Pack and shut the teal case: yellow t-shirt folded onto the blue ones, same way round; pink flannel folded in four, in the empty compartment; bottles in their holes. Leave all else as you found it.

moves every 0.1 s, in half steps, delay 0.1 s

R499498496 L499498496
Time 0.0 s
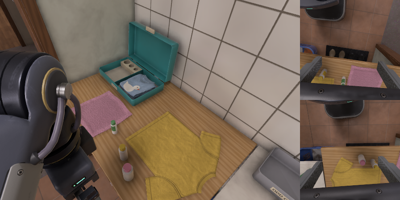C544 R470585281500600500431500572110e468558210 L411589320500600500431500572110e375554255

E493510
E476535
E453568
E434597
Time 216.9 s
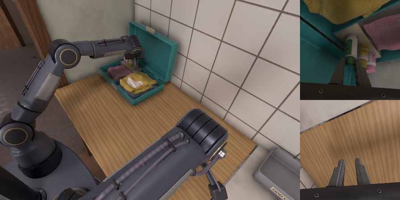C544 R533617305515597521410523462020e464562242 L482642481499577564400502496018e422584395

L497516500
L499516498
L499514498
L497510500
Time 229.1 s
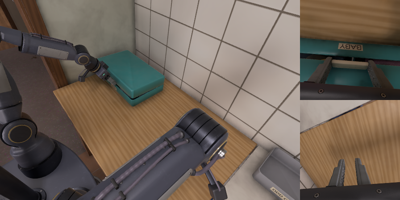C544 R532616305516597521411523462020e464562242 L451648438540585534436500576070e370560381

L497512497
L499514498498500501500
L499514498
L499516498
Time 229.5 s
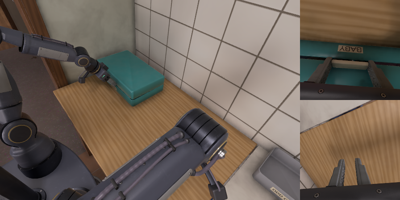C544 R532616305516597521411523462020e464562242 L451650438541584534436500576070e371560381

L499518498
hold
hold
hold
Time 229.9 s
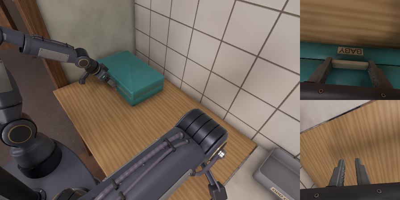C544 R532616305516597521411523462020e464562242 L451651438541585534436500577070e371560382

L499504498
L499500498
L499498498
L499494498
hold
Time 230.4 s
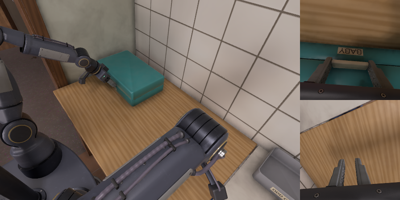C544 R533617305515597521410523462020e464562242 L451651438540585534436500577070e371561382

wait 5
L499494498
hold
hold
hold
hold
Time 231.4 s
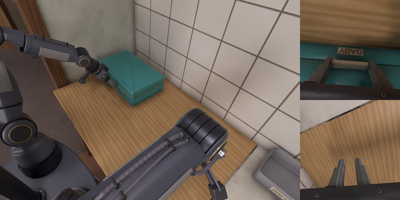C544 R532616305516597521410523462020e464562242 L451651438540585533436500576070e371560382

hold
L499494498502500499510
hold
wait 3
L497502500
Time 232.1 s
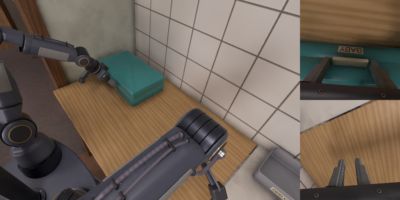C544 R532616305515597521410523462020e464562242 L451650438540585534436500576080e371560381

hold
hold
hold
hold
L496488495498500501500
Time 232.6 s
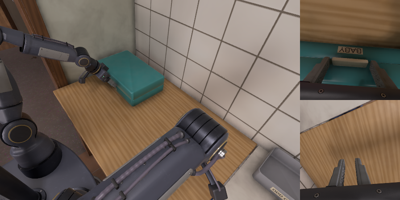C544 R532617305515597521410523462020e464562242 L451651438540585534436500576080e371560381

L493476492
L492466494497500503500
L495462497
L500460500498500501500
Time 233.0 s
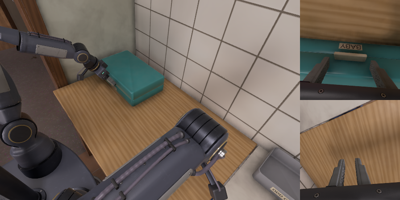C544 R532616305515597521410523462020e464562242 L450644437539586532436500576080e368560379

L505458506498500501500
L513462515
L520474520
L524490522
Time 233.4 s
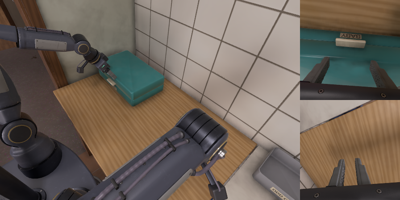C544 R532616305516597521410523462020e464562242 L453637440538587532436500576080e369560380

L525504520
L521512519
L517516514e517510522
L509510508e509508516
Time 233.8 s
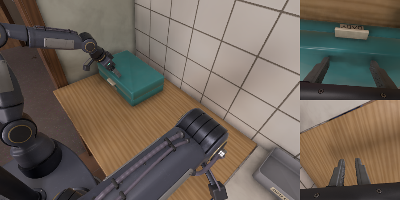C544 R533617305515597521410523462020e464562242 L458639444538587532436500577080e374562384

hold
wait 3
L500504500
L500510500
L501516502
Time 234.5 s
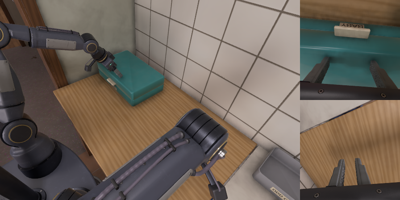C544 R532616305516597521411523462020e464562242 L458639444538587532435500576080e375562385

L501522502
L503526503
L501530504
L501532504
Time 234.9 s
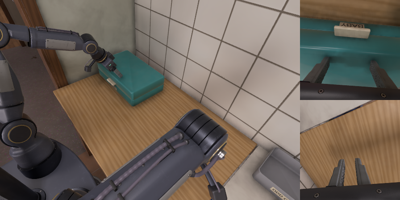C544 R532616305516597521411523462020e464562242 L458639444539586533435500576080e375562385

hold
hold
R501500504500500500540 L498510501497500503530
R501500504500500500540 L495488497
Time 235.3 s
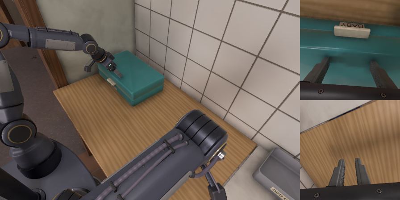C544 R532617305516597521410523462020e464562242 L458639444538586533435500576080e374562385

R498498501500500500540 L489462491
R497496497500500500540 L483438480
R497496497500500500540 L476432473498502501500
R497498497500500500540 L471438464495504504500
